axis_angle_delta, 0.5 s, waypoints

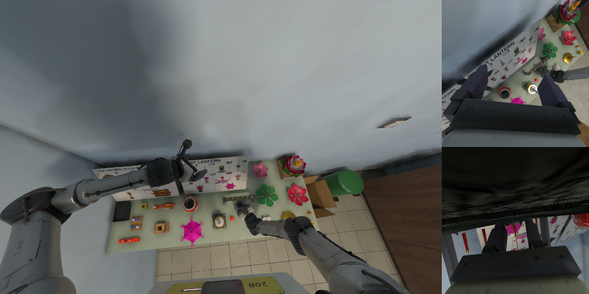R 258 -123 25, 72 44 -53, -52 85 0, 35. L 402 96 468, 36 -46 -81, -71 -69 8, 94. Base. Camera 219 -3 1058, 40 -2 -91, -6 -100 0

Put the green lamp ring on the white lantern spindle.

right position: -2.9 0.2 6.2; rotation: 0.08 0.04 1.00 2.7; gripper: 2.7
left position: 0.0 -0.1 0.0
base: 0.0 0.0 0.0
